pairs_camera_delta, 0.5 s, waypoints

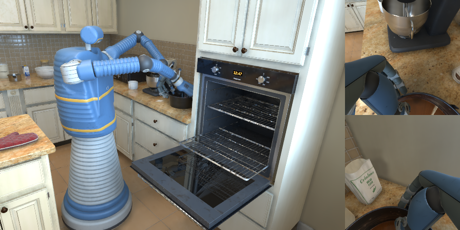R 185 -145 2148, 22 56 80, 83 32 -45, 27, tips 26 48 198, 37 101 199, 7 101 199, -22 98 194. L -14 -204 2288, 54 79 28, 68 -22 -70, 27, tips 27 -48 198, 37 -100 199, 7 -101 199, -22 -98 194. Camera 1625, 4 -93 -35

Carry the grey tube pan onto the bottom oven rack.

R: position x=+0 y=+0 z=+0 rotation rx=+0.2 ry=+0.2 rz=+0.3 grip=-14 thumb thumb_x=+0 thumb_y=+8 thumb_z=+0 index index_x=+0 index_y=-8 index_z=+0 middle middle_x=+0 middle_y=-8 middle_z=+0 ring ring_x=+0 ring_y=-10 ring_z=+0 | L: position x=+0 y=+0 z=+0 rotation rx=+0.0 ry=+0.2 rz=+0.3 grip=-14 thumb thumb_x=-1 thumb_y=-8 thumb_z=+0 index index_x=+0 index_y=+8 index_z=+0 middle middle_x=+0 middle_y=+8 middle_z=+0 ring ring_x=+0 ring_y=+10 ring_z=+0
